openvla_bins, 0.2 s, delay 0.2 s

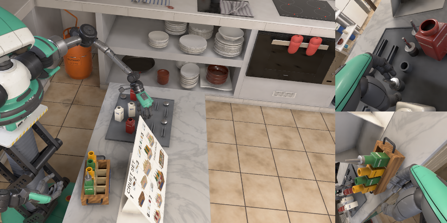R -454 280 1286, 30 -55 78, 56 76 32, 30, tips 15 24 125, 21 69 125, 4 69 125, -12 70 122, -28 72 109. L -136 20 1773, -9 75 66, -72 -51 48, 36, tips 15 -21 124, 24 -72 126, 6 -72 125, -10 -40 66, -21 -39 59. Base. Camera 1232, 9 -75 -66

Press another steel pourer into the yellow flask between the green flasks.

128 128 128 128 128 128 80 128 128 128 128 128 128 128 128 128 128 128 128 128 128 128 128 128 128 128 128 128 55 128 126 128 128 131 128 128 131 128 128 128 128 128 128 128 128 128 128
